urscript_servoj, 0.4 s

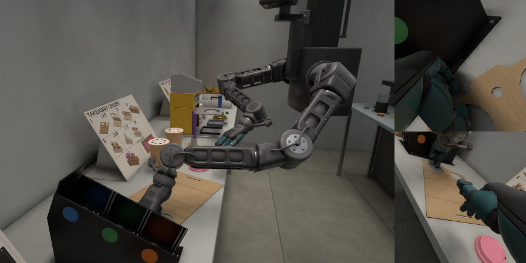R joints 79 3 -106 110 -160 71 -83, 381 200 838, 18 21 -96, 84 48 26, 0, tips 55 102 78, 21 102 125, 4 102 125, -13 103 122. L joints 40 37 -24 59 12 -72 60, 652 549 755, 0 -1 -100, -53 -85 1, 11, tips 17 -28 106, 18 -65 107, 7 -43 74, -10 -41 66. Torso joints 271. Camera 515 1173 1246, 0 -96 -30, -100 0 0
servoj([1.3753, 0.0564, -1.8464, 1.9254, -2.7964, 1.2452, -1.4546]) # right
rq_move(255) # right
set_thumb([0.055, 0.102, 0.078]) # right
set_index([0.021, 0.102, 0.125]) # right
set_middle([0.004, 0.102, 0.125]) # right
set_ring([-0.013, 0.103, 0.122]) # right
servoj([0.7056, 0.6501, -0.4130, 1.0271, 0.2088, -1.2596, 1.0526]) # left
rq_move(225) # left
set_thumb([0.017, -0.028, 0.106]) # left
set_index([0.018, -0.065, 0.107]) # left
set_middle([0.007, -0.043, 0.074]) # left
set_ring([-0.010, -0.041, 0.066]) # left
set_torso([0.271])

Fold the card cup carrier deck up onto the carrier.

servoj([1.3751, 0.0579, -1.8471, 1.9287, -2.7966, 1.2469, -1.4539]) # right
set_middle([0.004, 0.103, 0.125]) # right
set_ring([-0.013, 0.104, 0.122]) # right
servoj([0.6981, 0.6489, -0.4135, 1.0294, 0.2072, -1.2579, 1.0570]) # left
rq_move(244) # left
set_thumb([0.017, -0.033, 0.106]) # left
set_index([0.018, -0.061, 0.108]) # left
